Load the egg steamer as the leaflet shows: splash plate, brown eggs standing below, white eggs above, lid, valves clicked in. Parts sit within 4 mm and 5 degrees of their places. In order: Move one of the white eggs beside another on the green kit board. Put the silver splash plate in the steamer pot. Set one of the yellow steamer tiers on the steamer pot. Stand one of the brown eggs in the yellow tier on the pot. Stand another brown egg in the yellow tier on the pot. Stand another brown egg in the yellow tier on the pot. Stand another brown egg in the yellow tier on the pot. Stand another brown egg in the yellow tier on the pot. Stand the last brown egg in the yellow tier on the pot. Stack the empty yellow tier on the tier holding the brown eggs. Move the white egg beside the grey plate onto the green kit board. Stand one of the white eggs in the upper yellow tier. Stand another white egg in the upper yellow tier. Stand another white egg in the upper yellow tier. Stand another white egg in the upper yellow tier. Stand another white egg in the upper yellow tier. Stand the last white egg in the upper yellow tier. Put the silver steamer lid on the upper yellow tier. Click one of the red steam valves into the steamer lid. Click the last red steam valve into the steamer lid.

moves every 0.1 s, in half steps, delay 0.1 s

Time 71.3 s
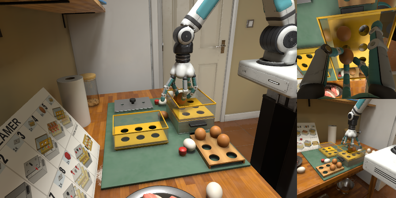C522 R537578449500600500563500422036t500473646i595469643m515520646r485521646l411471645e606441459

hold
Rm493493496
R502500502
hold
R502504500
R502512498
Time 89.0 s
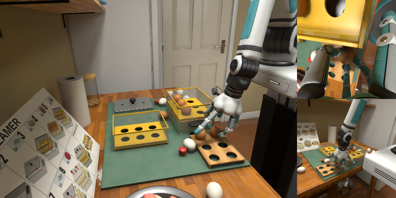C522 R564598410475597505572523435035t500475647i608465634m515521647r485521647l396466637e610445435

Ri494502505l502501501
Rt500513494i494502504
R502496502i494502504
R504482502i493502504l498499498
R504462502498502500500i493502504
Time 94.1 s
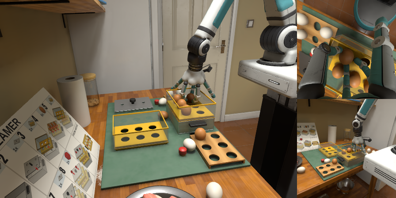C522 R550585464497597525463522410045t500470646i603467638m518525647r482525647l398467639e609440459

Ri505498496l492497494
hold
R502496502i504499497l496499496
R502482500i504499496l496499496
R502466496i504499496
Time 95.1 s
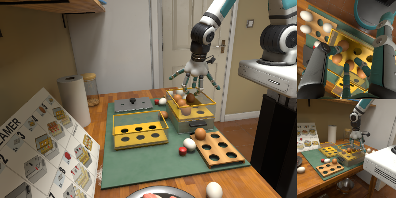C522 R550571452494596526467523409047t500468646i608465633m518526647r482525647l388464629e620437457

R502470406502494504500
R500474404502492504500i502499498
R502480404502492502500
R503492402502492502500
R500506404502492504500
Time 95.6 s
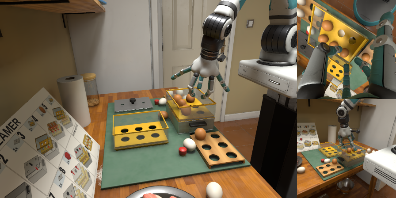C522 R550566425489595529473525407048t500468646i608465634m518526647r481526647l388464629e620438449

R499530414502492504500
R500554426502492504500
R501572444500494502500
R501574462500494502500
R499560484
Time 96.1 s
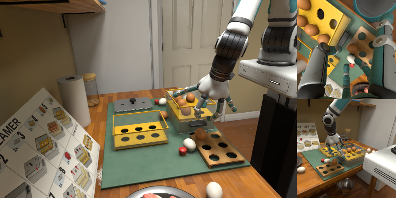C522 R549581406484594531478527406048t500468646i608465634m518526647r481526647l388464629e609446434

R500540498
R502522504
R502510504
hold
hold
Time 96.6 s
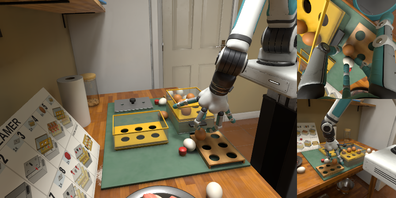C522 R549587405484594530478526406048t500468646i608465634m518526647r481526647l388464629e606449430

hold
R502512504
R500526504
R497534506
R497536508
R497534508
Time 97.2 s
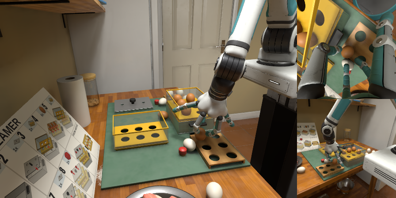C522 R549594406484594530478526406048t500468646i608465634m518526647r481526647l388464629e602452427

R499526506
R500512504
R502502504
hold
R502498502t500501500i505499495m499498500r501499500
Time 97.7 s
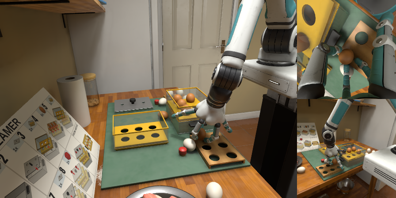C522 R548599407484594530478526406048t500468646i608465634m518526647r481526647l388464629e600454426

Rt500505500m497495500r503496500
Rt500508500m495493500r505493500
Rt500510500m493491500r506491500
Rt500506500m493490500r507490500
Rt500503498m498498498r501498498
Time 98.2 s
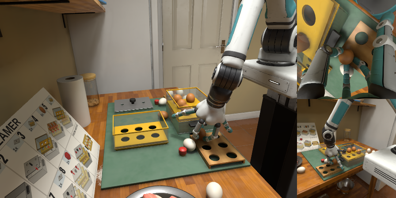C522 R548598406484594530478526406036t500473648i608465633m515520649r485521648l388464629e600454426

Rt500507496i502499498m496495496r503495496l503501503
Rt500512494i499500501m494493494r505493494l505501505
Rt500512494i496501503m494492495r506492495l506502505
Ri495502504l506502505
Ri495502504l506502505
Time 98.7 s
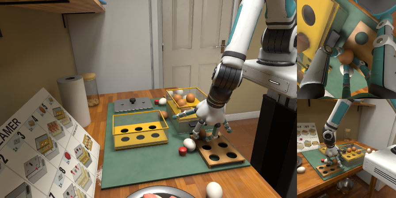C522 R548599407484594530478526406035t500474646i604466637m514520647r485521647l394466635e600454426

Ri494502504l506502505
Rl506502504
R502494502
R502480500i496501502m495491495
R502462498i495501503l505501503
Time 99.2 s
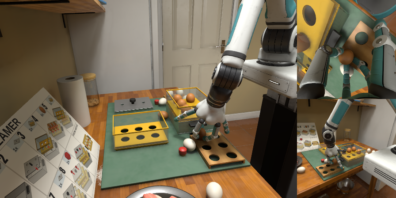C522 R548597406484594530478526406035t500474646i598468641m514520647r485521647l401468640e601453427

R505442494i495501503l506502504
R505426492i496501502
R506410505
R506402523
R506404545i498501501
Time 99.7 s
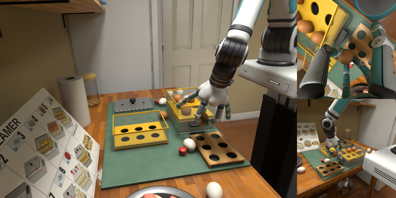C522 R549576407483594530478526406035t500474646i592470644m515520647r485521647l407470644e612443437

R507414563
R511444583
R513476600
R513502606i498501501r505492496l499500499
R511522603
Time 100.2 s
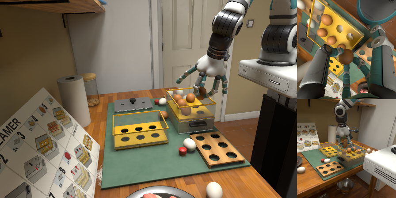C522 R552564430484594529479525406035t500474646i590471645m515520647r485521647l407470644e625436453

R512540595
R509550581l502500501
R505548553
R502542528
R501526512
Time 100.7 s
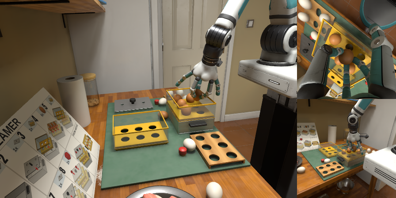C522 R553576448484594529479526406035t500474646i589471645m515520647r485521647l408470644e621437455

R501512506
R502504502
hold
hold
hold
R500506504500496500500
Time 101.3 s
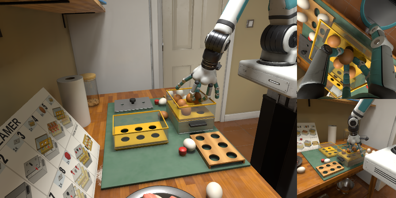C522 R553578449484594530478526406035t500474646i589471645m515520647r485521647l409470645e619437454

R497516506500492498500
R497522506500492498500
R498522504500492500500
R502520504
R502516504500498500500t500508497m496494497r503494497
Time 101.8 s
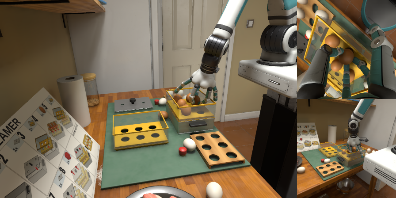C522 R552583449483594529485527405035t500474646i589471645m515520647r485521647l409470645e614439453

R502508504t500503499m499498499r501498499
Rt500499500m500501500r500501500
Rr500501500
Rm501501500r500501500
Rt500499500r499501500
Rt500497500m502502500r498502500
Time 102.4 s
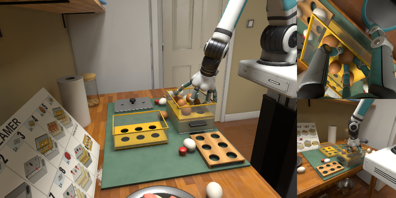C522 R553585449483594529485527405039t500471647i589471645m516521647r484523647l409470645e613439452

hold
Ri504499498m502503500l496499498
Rt500500499i513496492l488496493
Rt500501500l484495489
Ri513496492l486496490
Ri511496492
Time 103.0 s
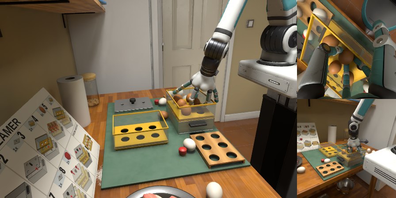C522 R553585449483594529485527405044t500470647i600468639m518524647r482524647l396466637e613439452

Ri510496492l493498494
Ri507497494l496499497
R500496502l496499496
R502486500l497499497
R504470498
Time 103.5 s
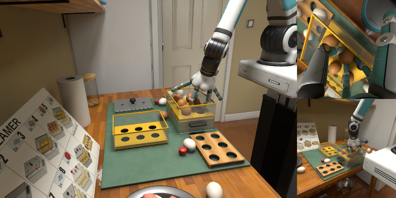C522 R552585449483594529485527405044t500470647i612463630m518524647r482524647l389464631e614439453

R506456497
R506446497
R504438498
R502434500
R500446502
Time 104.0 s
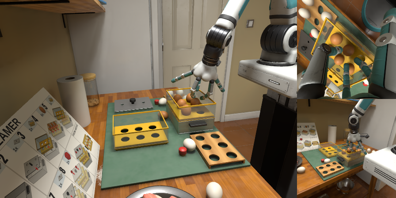C522 R553571448482594529485527405044t500470647i612463630m518524647r482524647l388464629e628435458

R500464502
R500482502
hold
hold
hold
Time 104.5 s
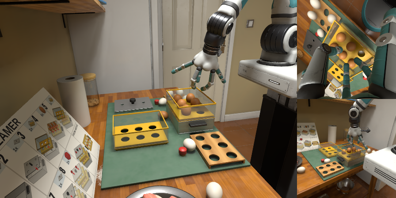C522 R553564448483594529485527405044t500470647i612463630m518524647r482524647l388464629e631434460

hold
Rt500499500r500501500
Rt500491503i497501503m505507503r495507503l503501503
Rt500472505i488504509m516522505r484523505l512504509
Rt500457503i479507514m528538502r472538502l521507514
Rt500452497i477508514m529540497r471540497l523507514
Rt500466495m521529495r479529495l516505509
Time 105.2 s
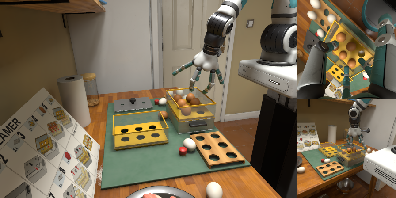C522 R553564448483594529485527405111t500436652i598468640m537551652r463551652l402468640e631434460

Rt500481495m511515495r489515495
hold
hold
Rt500501500
R498498502498500500500t500501500
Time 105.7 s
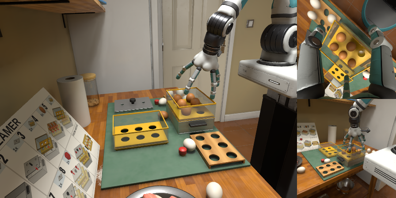C522 R553564448483594529485527405158t500409646i586472647m553572647r447573647l414472647e631434460

R488496501494496499500
R472494500486492501500
R456490498480490502500
R444488497474486502500
R436486496470484503500
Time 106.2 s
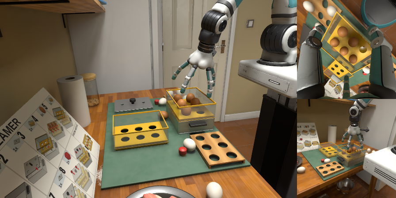C522 R546563447481597516492515401158t500410646i586472647m553573647r447573646l414472647e629435461

R432486498469484505500
R430488498469482505500
R430490496469482505500
R432492496469482505500
R434494496469484507500
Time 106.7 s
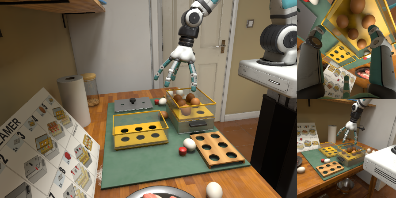C522 R526560444477596484508486401158t500410646i586472647m553573647r447573646l414472647e618437462

R432496496469484507500
R434498494467482507500
R434502494467484509500
R440514497469484509500
R452534498471486508500
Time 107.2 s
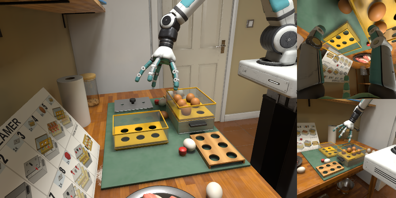C522 R507560442476585454524459412158t500410646i586472647m553573647r447573646l414472647e600444467

R470554497477488506500
R496570500486492505500
R514570501
R516554501
R510536501
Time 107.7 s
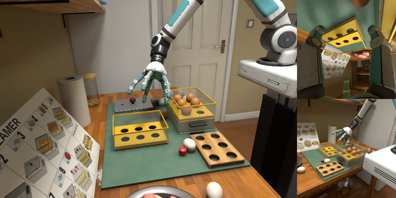C522 R502576441477577440532448421158t500410646i586472647m553573647r447573646l414472647e586454471

R504520502
R502508502
hold
R504498500
hold
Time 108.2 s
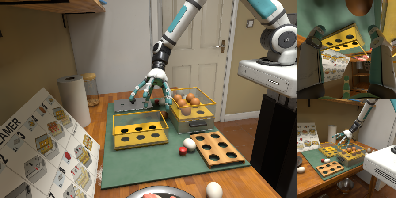C522 R503580441477577440532448421158t500410646i586472647m553573647r447573646l414472647e584455471

R502498500
hold
hold
R502510500
R502526498
R500538498
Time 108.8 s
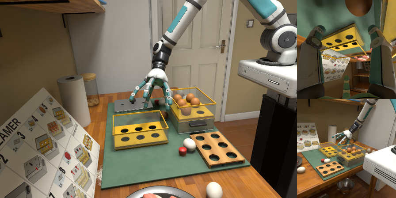C522 R503582441477577440532448421158t500410646i586472647m553573647r447573646l414472647e583457471

R500540498
R502532498
R502522500500500502500
R501512508
R500502518
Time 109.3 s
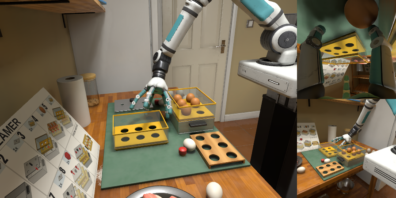C522 R503591440477577440533448421158t500410646i586472647m553573647r447573646l414472647e578461472

R500498524
R500498524
R500500522
R498498522
R498498522
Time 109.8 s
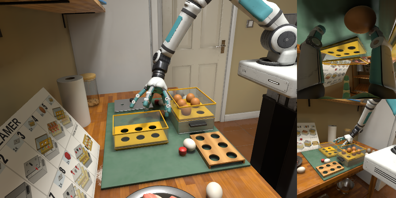C522 R502591446477576440533448421158t500410646i586472647m553573647r447573646l414472647e578462475

R500498522
R500498522
R498498522
R498498522
R498498522
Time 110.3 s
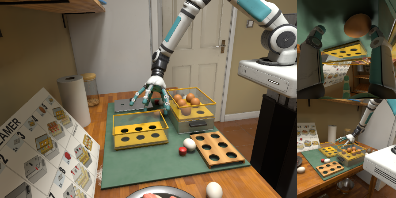C522 R501591452477576440533448421158t500410646i586472647m553573647r447573646l414472647e578463478

R494498522
R490498519
R489498515
R485498511
R481498508
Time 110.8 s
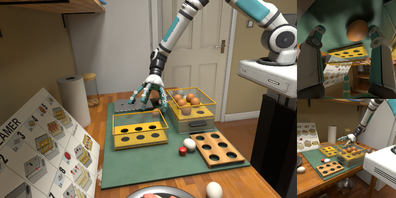C522 R498591457477576440533448421158t500410646i586472647m553573647r447573646l414472647e576465480

R481498506
R482498504
R482498502
R490494501
R500492500
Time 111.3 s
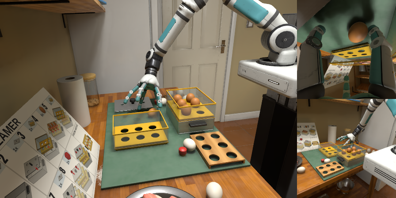C522 R493591459477577440533448421158t500410646i586472647m553573647r447573646l414472647e574467481

R504492500
hold
R502498500
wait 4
R502498498
hold
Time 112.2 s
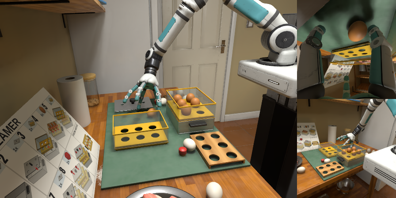C522 R493590459477577440533448421158t500410646i586472647m553573647r447573646l414472647e575467480

hold
hold
R502488500
R502480500
R504476500
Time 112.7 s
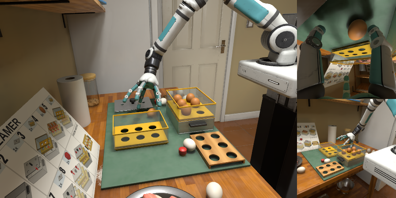C522 R493588458476576440533448421158t500410646i586472647m553573647r447573646l414472647e576465480

R504476502
R502476502
R504478502502498498500t500502500i498500500m499499500r501498500l502501500
R506484505504496498500t500506500i494501500m497496500r504495500l506502500
R506488505506496499500t500509500i492502500m495493500r505493500l508503500
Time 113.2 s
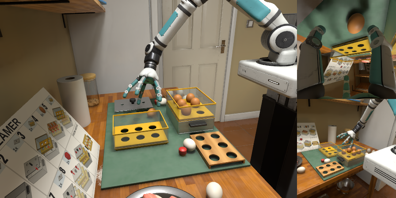C522 R494583459478578441533449421158t500413647i583473647m552571647r449570647l417473647e578462479

R506494505506496499500t500510500i491503500m494492500r506492500l509503500
R506498505506496499500t500509500i490503500m494491500r506492500l510503500
R506500505506496499500t500507500i490504500m494491500r506491500l510503500
R506500505506494501500t500505500i490503500m493491500r506491500l510503500
R508502505506494501500t500505500i490503500m493491500r507491500l510503500
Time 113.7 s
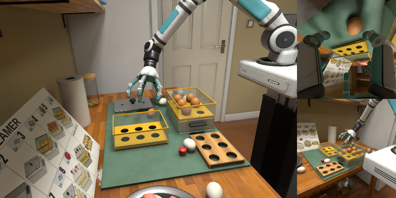C522 R495583460481581445536454419128t500427647i568478647m542557647r458557647l432478647e579461479

R508500505506496499500t500506500i490503500m493491500r507491500l510503500
R506500505506496499500t500507500i490503500m493491500r507491500l510503500
R506500505506496499500t500508500i490504500m493491500r507491500l510503500
R506502505506496499500t500508500i490504500m493491500r507490500l511504500
R506502505506494499500t500509500i489504500m493490500r507490500l511504500
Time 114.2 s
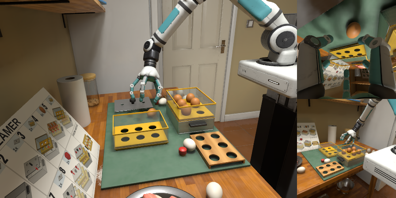C522 R496584462485585449540458418095t500438647i552483647m531543647r469543647l448483647e579461478

R508500505506494499500t500509500i489503500m493490500r507490500l511504500
R507500507506496499500t500509500i489503500m493490500r507491500l511503500
R507500507506496499500t500509500i494502500m497496500r503496500l505502500
R506502505506496499500t500510500i494502500m497496500r503496500l506502500
R506502505504496498500t500511500r501498500
